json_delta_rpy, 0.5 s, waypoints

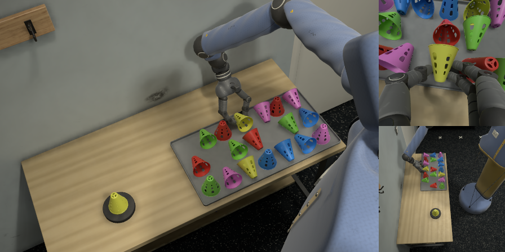R 657 -519 46, -52 23 -83, 41 91 0, 37, tips 0 -32 176, 15 33 178, -15 23 177. Base. Camera 55 487 1570, 39 -45 -80, -82 -57 -8

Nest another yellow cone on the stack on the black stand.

{"arm": {"position": {"x": -0.1, "y": -0.1, "z": 72.8}, "rotation": {"roll": 0.0, "pitch": 0.1, "yaw": 0.0}, "grip": 0.14, "thumb": {"thumb_x": 0.0, "thumb_y": 9.2, "thumb_z": -2.0}, "index": {"index_x": 0.0, "index_y": -7.6, "index_z": -1.9}, "middle": {"middle_x": 0.0, "middle_y": -6.7, "middle_z": -1.8}}}
